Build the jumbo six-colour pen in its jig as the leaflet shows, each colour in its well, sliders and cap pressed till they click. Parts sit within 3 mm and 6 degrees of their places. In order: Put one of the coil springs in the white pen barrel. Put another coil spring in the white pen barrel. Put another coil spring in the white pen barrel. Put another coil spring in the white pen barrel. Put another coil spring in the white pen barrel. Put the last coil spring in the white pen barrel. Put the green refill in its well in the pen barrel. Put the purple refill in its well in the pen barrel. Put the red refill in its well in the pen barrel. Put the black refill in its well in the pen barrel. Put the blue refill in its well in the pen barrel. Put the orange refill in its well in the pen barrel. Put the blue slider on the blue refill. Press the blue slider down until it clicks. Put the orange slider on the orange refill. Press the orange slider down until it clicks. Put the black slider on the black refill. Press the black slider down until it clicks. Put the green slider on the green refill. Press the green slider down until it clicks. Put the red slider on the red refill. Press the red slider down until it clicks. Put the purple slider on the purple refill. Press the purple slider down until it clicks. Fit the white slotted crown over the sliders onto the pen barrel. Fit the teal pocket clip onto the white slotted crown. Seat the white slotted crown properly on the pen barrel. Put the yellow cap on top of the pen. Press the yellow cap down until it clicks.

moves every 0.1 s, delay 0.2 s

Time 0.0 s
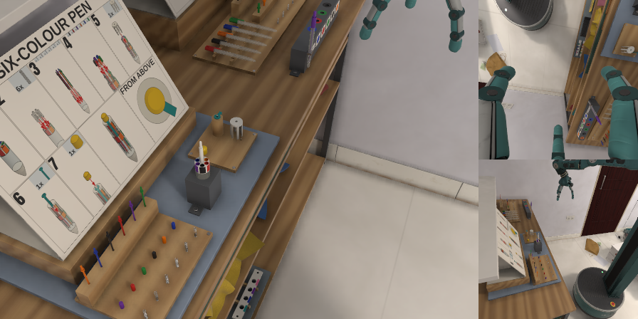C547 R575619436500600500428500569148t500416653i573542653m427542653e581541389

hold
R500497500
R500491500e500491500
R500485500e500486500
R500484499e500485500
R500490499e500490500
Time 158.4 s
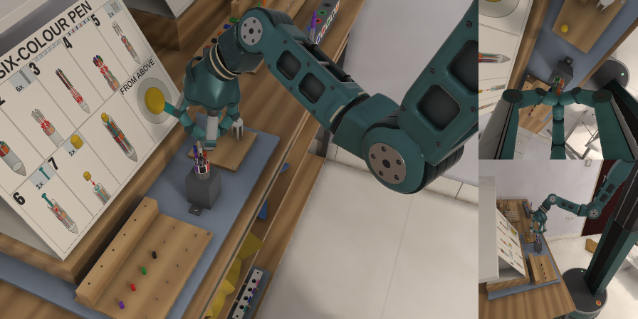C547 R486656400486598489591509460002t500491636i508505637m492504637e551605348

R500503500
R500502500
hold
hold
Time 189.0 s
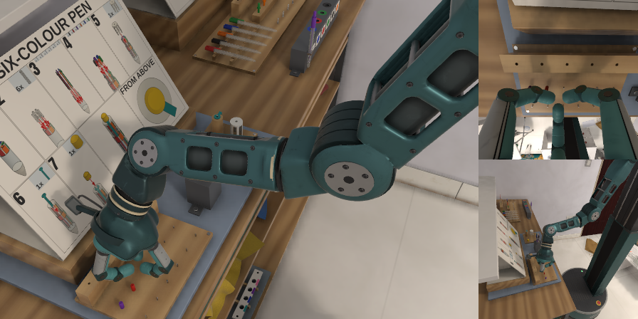C547 R458682349500600501580499560012t500486636i513508636m488507636e532601341

hold
hold
R501503500
R501506500
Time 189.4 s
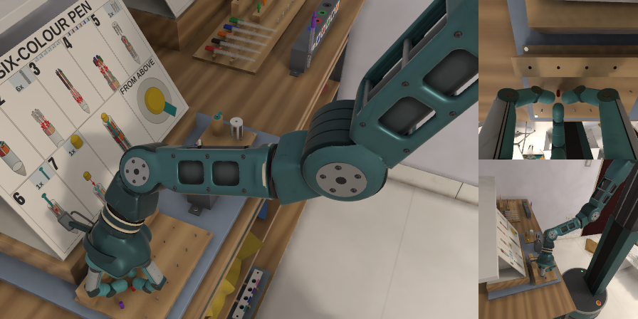C547 R457683346500600500580500560012t500485637i513507636m488507636e530601341

R500508500
R500507500
R500504500
hold
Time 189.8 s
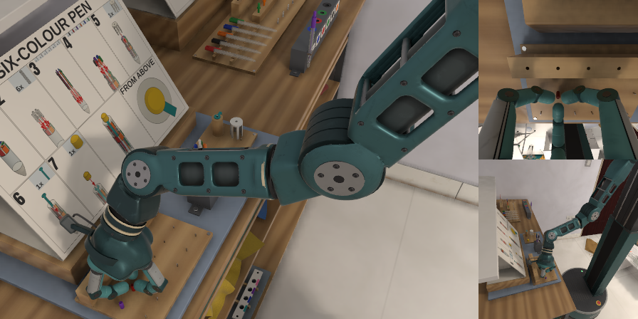C547 R458686346500600500580500560012t500485637i513507636m488507636e529600342

hold
Rt500503500i498499500m502499500
Rt500505500i496498500m504497500
Rt500505500i496498500
Rt500505500i496497500m505497500
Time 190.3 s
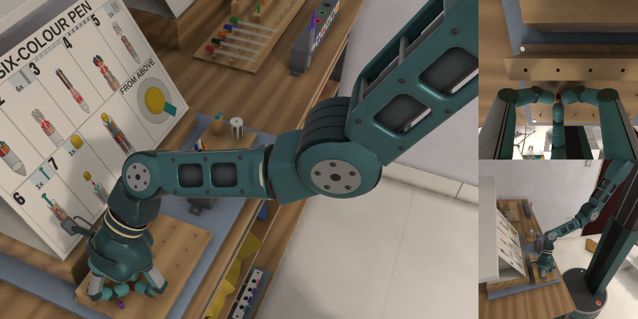C547 R457686346500600500580500560010t500487637i512507636m489506637e529600342

Rt500505500i496497500m505497500
Rt500500499i496497500m501500500
Rt500502498i498499498m502499498
Rt500504496i495497495m505497495
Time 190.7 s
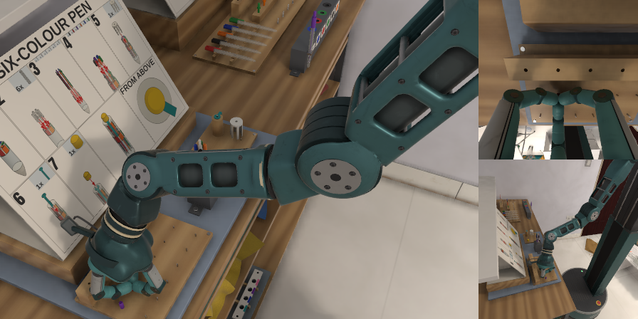C547 R457686346500600500580500560002t500491637i508505637m492504637e529600342

Rm506496495
hold
hold
hold
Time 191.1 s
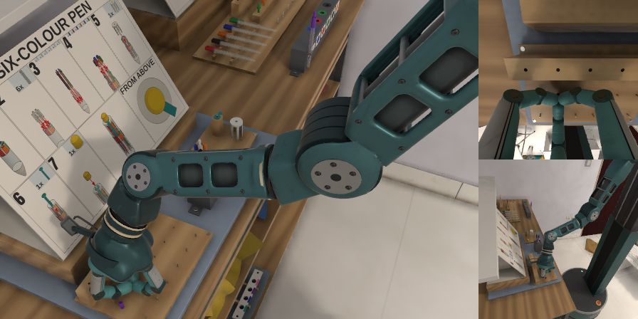C547 R457686346500600500580500560002t500491637i508505637m492504637e529600342

R500500500
R500495500
R501490501
R507484508501500501500
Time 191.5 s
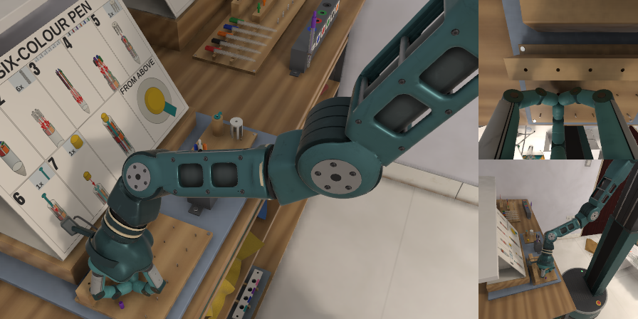C547 R458686346500600500580500560002t500491637i508505637m492504637e529600341

R514480517501500502500
R520477525501500503500
R525475531501500503500i494497495m507496494
R527475534501500503500t500505497i493496495
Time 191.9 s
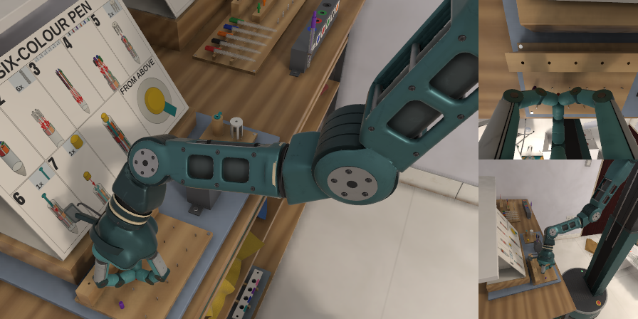C547 R461679351498600501580501560002t500491637i508505637m492504637e538603341

R526476534501499502500i493496494m508495493
R526476534501499502500
R527476534502500502500
R527476534502500502500
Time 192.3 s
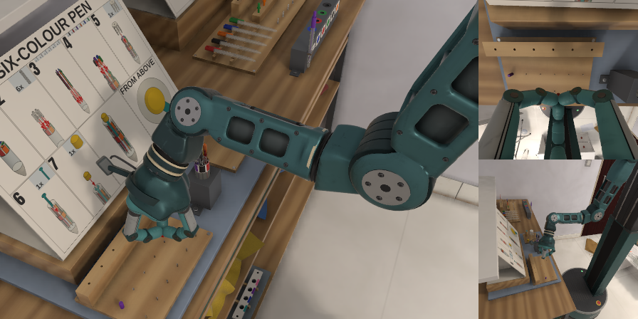C547 R472668366493600502579504561002t500491637i508505637m492504637e548606342

R526476534501500502500
R524479531501500502500
R520482526501499502500
R514487519
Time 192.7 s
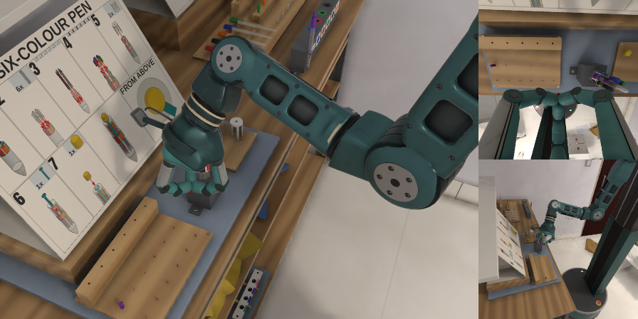C547 R483657381489599504579507561002t500491637i508505637m492504637e552606344

R508492512501500500500t500504497i494497495m507496494
R504497505t500504498m506496495
R501499501t500503498i495497496
hold
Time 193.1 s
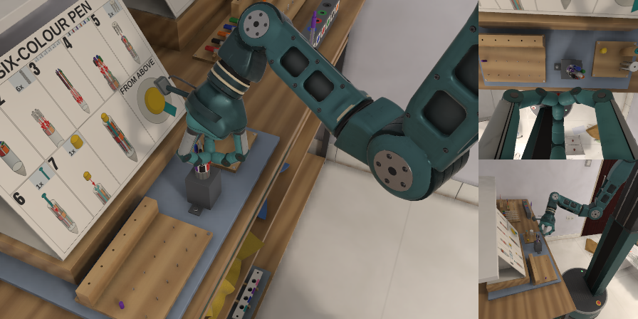C547 R489653388487599505579508561002t500491637i508505637m492504637e552606346

hold
hold
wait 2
R499501504
R497503510
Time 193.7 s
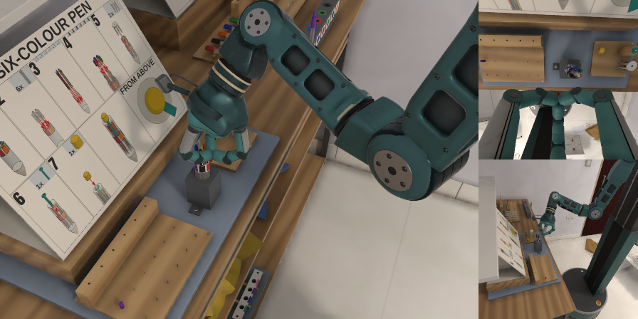C547 R489652388487599505579507561002t500491637i508505637m492504637e552606346

R495505517500500501500
R494507521
R495506518
R497505512
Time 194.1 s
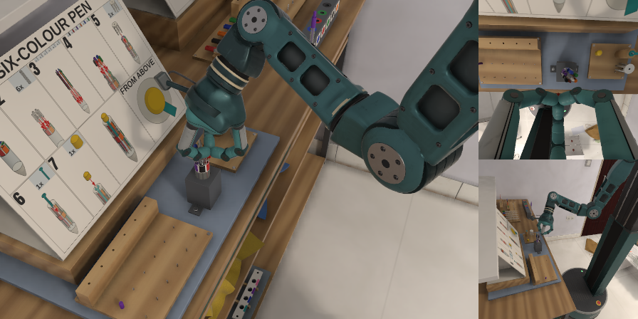C547 R487654393487599505579508561002t500491637i508505637m492504637e549605351

R498504506
R499503502
R500503499
R500504499
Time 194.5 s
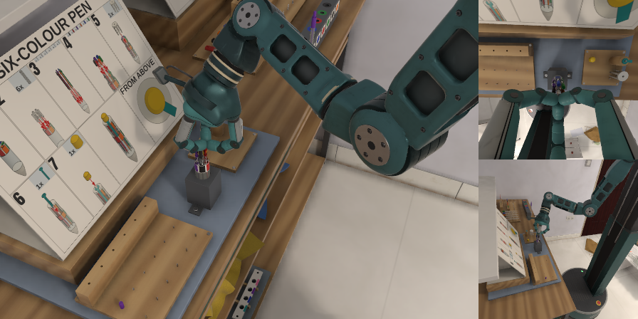C547 R486656398486599505579508561002t500491637i508505637m492504637e548604353

hold
hold
hold
hold
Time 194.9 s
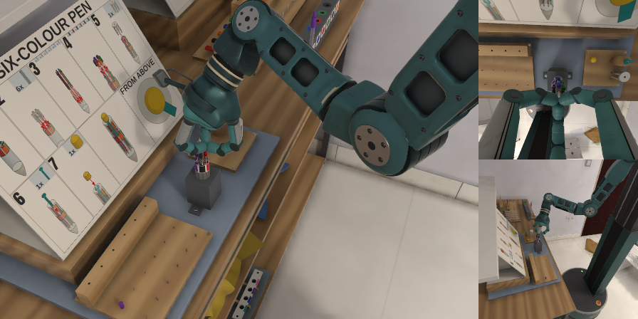C547 R486657398486599505579508561002t500491637i508505637m492504637e548604353

Rt500502499i496498497m504498497
Rt500500499i499500499m501499499
Rt500499500i501500500m499500500
Rt500498500i502501500m498501500
Rt500497500
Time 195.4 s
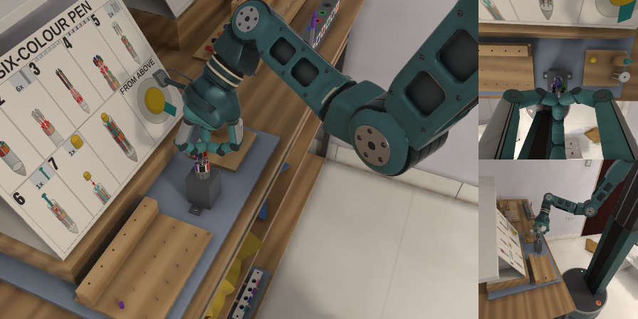C547 R486657398486599505579508561002t500491637i508505637m492504637e548604353

Rt500493500i506504500m493504500
Rt500488500i510506500m489506500
Rt500487501i511507500m488507500
Rt500491500
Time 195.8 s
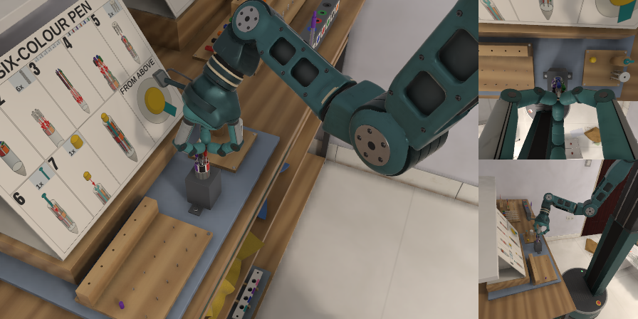C547 R486657398486599505579508561011t500486637i512507637m489507637e548604353

hold
hold
hold
hold
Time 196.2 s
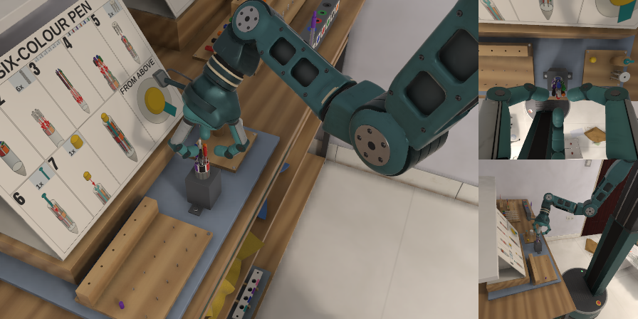C547 R486657398486599505579508561033t500475637i521512637m479512637e548604353

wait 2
R497498501
R493497503500500499500
R489498505498500494500
R488499506496500491500
R489499505496500491500
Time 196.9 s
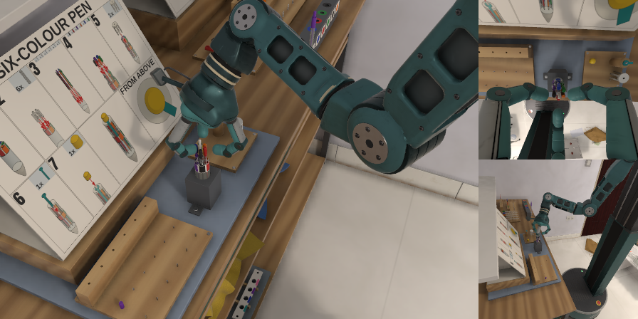C547 R484657398487599505579507561034t500475637i522513637m478513637e547603354

R492501503497500493500
R496503501
R500506499
R503509498
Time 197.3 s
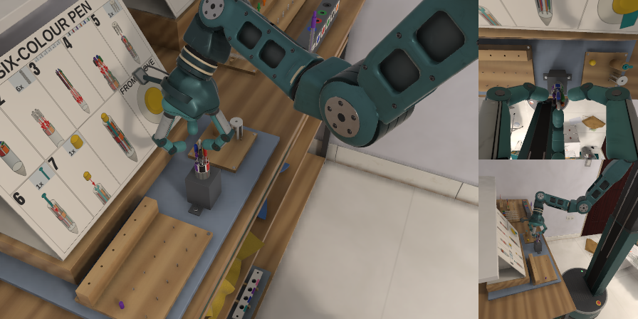C547 R480657400500600500579500561034t500475637i522513637m478513637e538598362

R503513498
R502514498
R501513499m496502505
Rm494504508
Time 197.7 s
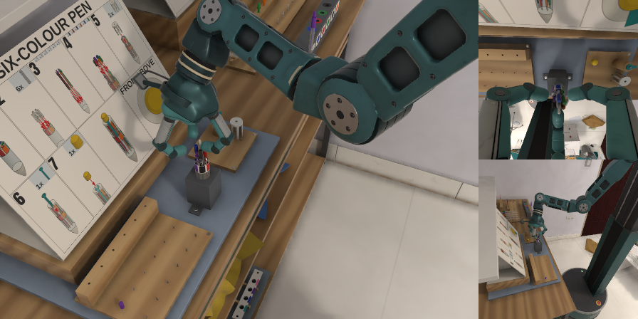C547 R481659400500600500579500561031t500475637i522513637m481511632e538598361

R500511499m492505511
Rm491505512
Rm489506513
R500510500m488507514
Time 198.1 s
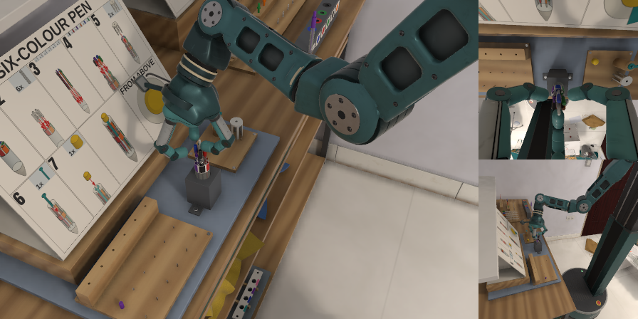C547 R481660399500600500579500561030t500475637i522513637m483510629e538598361

R499506500m487508515
R499501501m486508515
R498495501m486508513
R497492499t500505500i496498500m495503505
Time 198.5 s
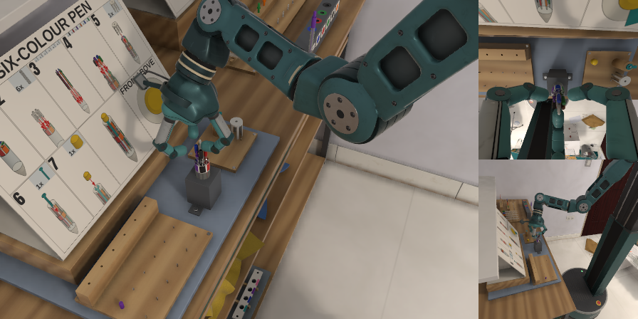C547 R481658400500600500579500561032t500475637i522513637m480511634e538598362

R496493490t500506500i491495500m501499498
R494497480i494496500m495503501
R490506468t500504500i495497500m494503502
R485515459500501500500t500503500i497498500
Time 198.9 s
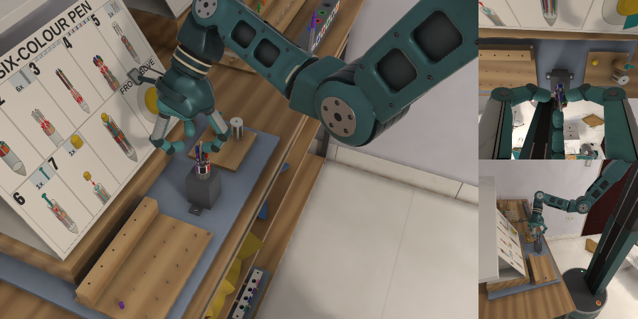C547 R479655397500600500579500561030t500479637i517510637m474515640e538599361

R481520456
R480522456t500503500
R480523457t500499499i498499499m501499499
R480523457500500501500t500501498i496498497m505497498
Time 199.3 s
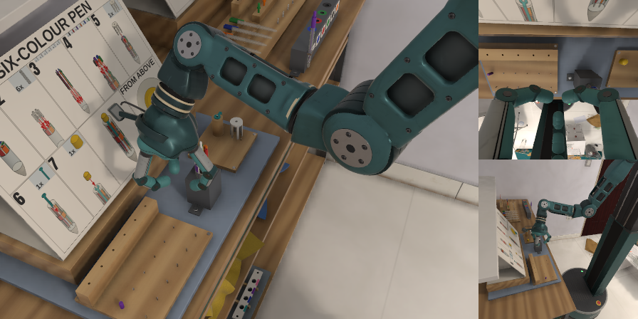C547 R472663378501600500580499560030t500483637i513508637m468519643e539602350

R480522457t500502500i500500499m502499496
R480522457m506496494
R480522457i502501501m508495495
R480522458m509495497
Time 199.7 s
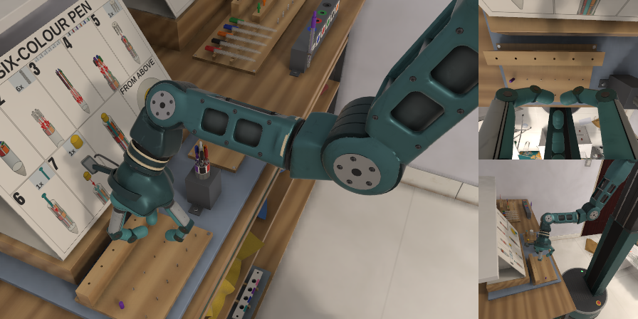C547 R463673359500600500580499560024t500485636i512507635m472516640e536603344

R482520462500501501500m508495499
R485516468m510494500
R490511477t500501499i498499499m502499499
R494506486t500499500i500500501
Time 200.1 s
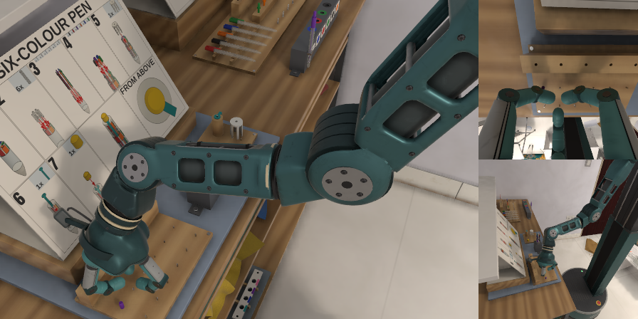C547 R456681342500600501580499560017t500486637i512507636m482511637e530601339

R498503494t500499500m504498500
Rt500501499i499499499m504498499
Rt500504498i495497497m507496497
Rt500501500i501500500m502499500
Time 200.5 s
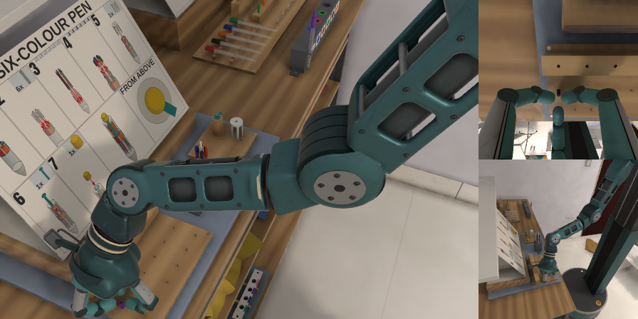C547 R454683338500600500580500560014t500485636i512507636m485509637e528600338

R500501500t500499501
R500504500
R499506500
R499507501
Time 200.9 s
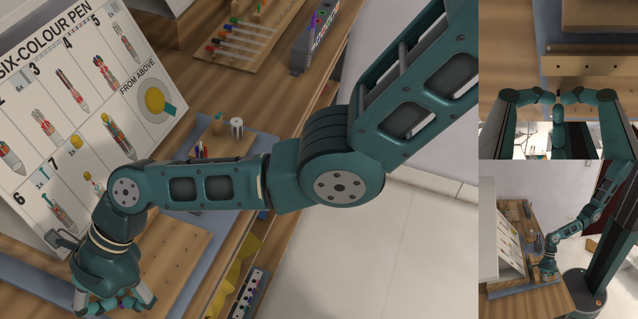C547 R454684338500600500580500560011t500487636i512507636m487507636e528600338

R500506500
R501504500
hold
R500500500
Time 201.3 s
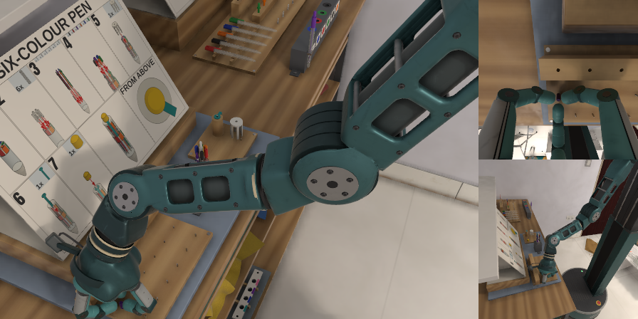C547 R454686339500600500580500560013t500486636i513507636m487507636e527599339

Rt500504500i497498500m503498500
Rt500505500i496498500m504498500
Rt500505500i496498500m504497500
Rt500505500i496497500m505497500
Rt500505500i496498500m504497500
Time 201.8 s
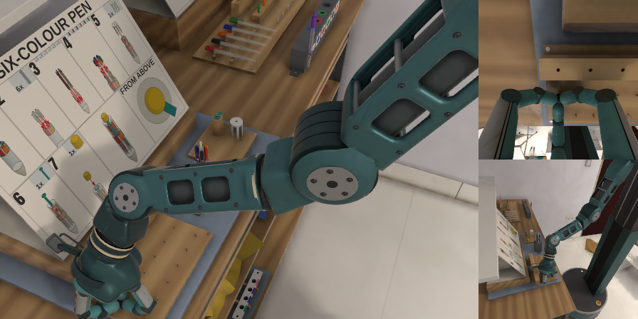C547 R454686339500600500580500560006t500490636i510506636m490506637e526599339

Rt500499500i496497500m502499500
Rt500501498i497499497m503498497
Rt500503496i495497495m505497495
Rm506497495
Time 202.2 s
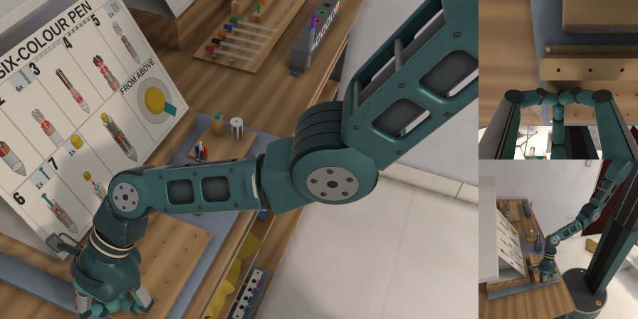C547 R454686339500600500580500560002t500491637i508505638m492505638e527599339

Rm505497496
Rt500503498
hold
R500498500
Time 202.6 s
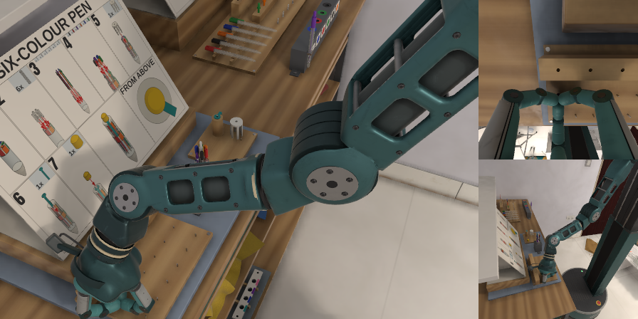C547 R454686339500600500580500560002t500492636i508505637m492505637e527599339

R500493501
R504487505500500499500t500504498
R512482515501500498500m506497496
R519478526501500498500
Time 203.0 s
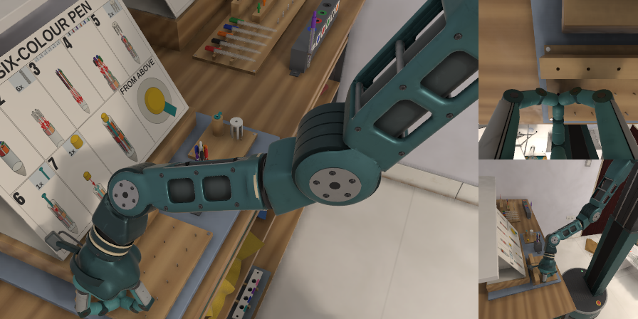C547 R454684339500600500580500560002t500492636i508505637m492505637e527599339

R525476535502500498500t500504497i494497495m506497495
R529476540502500497500t500505496m507496494
R531477541502500497500i493496494
R530477541502500497500
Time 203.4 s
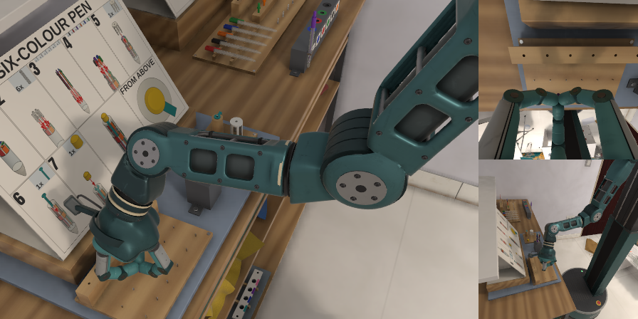C547 R465673353503600503580496560002t500492636i508505637m492505637e538604341

R530477540502500497500i493496495
R530477541502500496500
R530477541502500497500
R529477541502500497500
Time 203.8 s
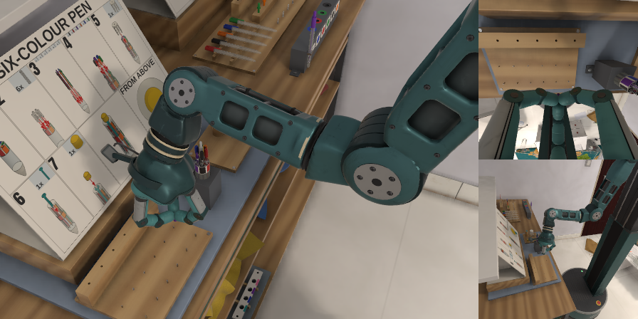C547 R476665369506600505580492559002t500492636i508505637m492505637e543605343

R527479538502500497500
R523482533502500497500
R516487523
R509492514
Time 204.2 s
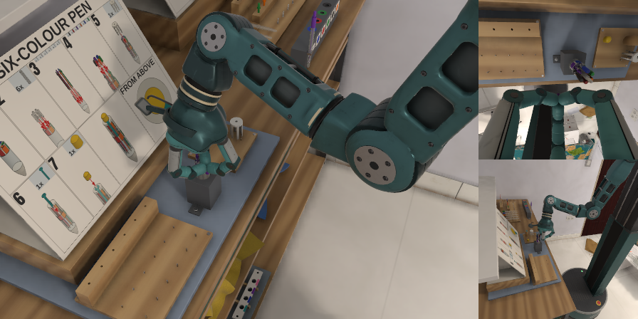C547 R488655386509599507580488559002t500492636i508505637m492505637e546604348

R503497506
R501499501501500499500
hold
hold
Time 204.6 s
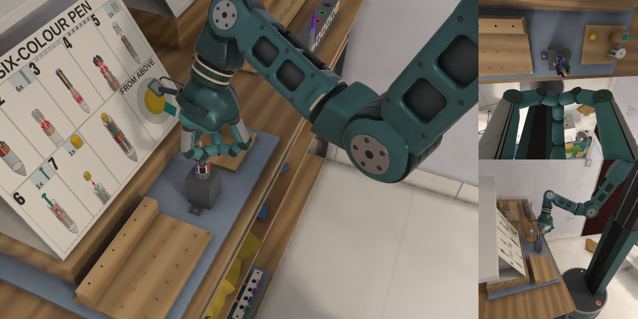C547 R492652391511599509580486559002t500492636i508505637m492505637e546604351

hold
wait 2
R493501502501498499500
R485502504502496498500
R477503507503494496500
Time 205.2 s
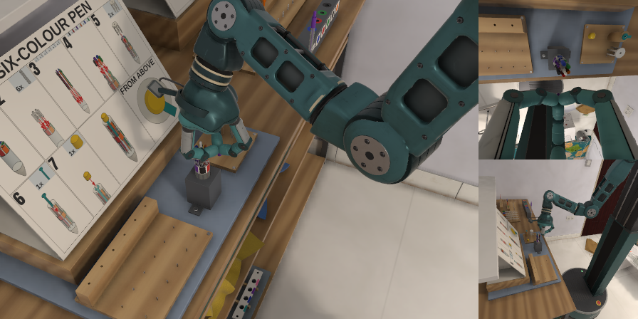C547 R492652391511599509579486559002t500492636i508505637m492505637e545604351

R474505509504493495500
R482507510504494496500
R493508508502495497500
R499507504
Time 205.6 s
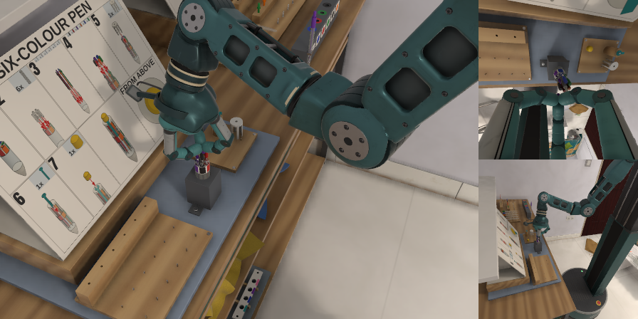C547 R483654394516598514574479564002t500492636i508505637m492505637e537601355

R501505501
R500504500
R499503499i493497495m508497494
Ri493497495m508497494
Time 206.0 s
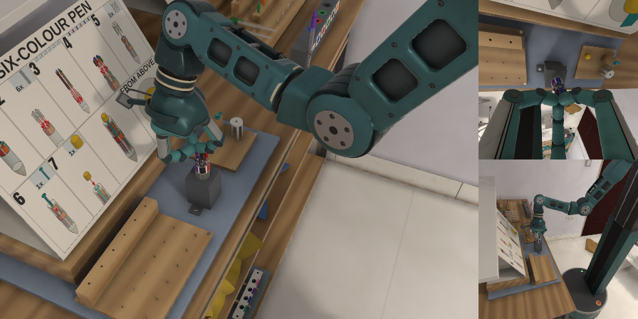C547 R482657396518597517570476567002t500492636i508505637m492505637e535599356

Ri493497495m508497494
R500500500i493497495m508497494
Ri493497495m508497494
Rt500504497i495498497m506498496
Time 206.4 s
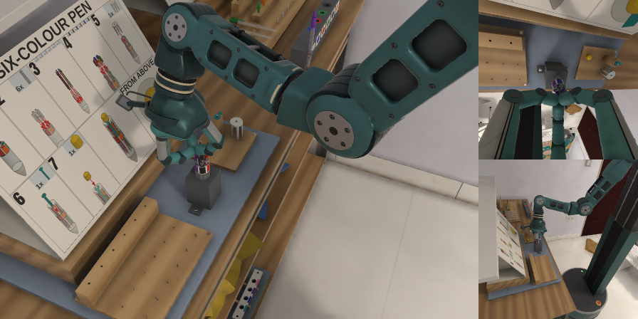C547 R481657396517597517570476567002t500492636i508505637m492505637e535599356

Rt500501499i498499499m502499499
Rt500499500i501500500m499500500
Rt500498500i501501500m499501500
Rt500497500i502501500m498501500
